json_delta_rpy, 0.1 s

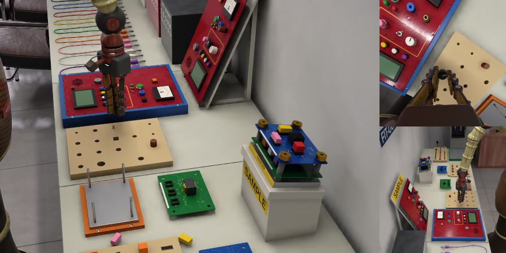R 492 119 912, 1 -1 -100, 77 -64 1, 21. Base. Camera 736 -1279 1744, -2 84 -54, 100 3 1

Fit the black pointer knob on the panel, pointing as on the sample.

{"arm": {"position": {"x": -1.8, "y": 14.3, "z": -0.5}, "rotation": {"roll": 0.1, "pitch": -0.1, "yaw": 4.0}, "grip": 0.00}}
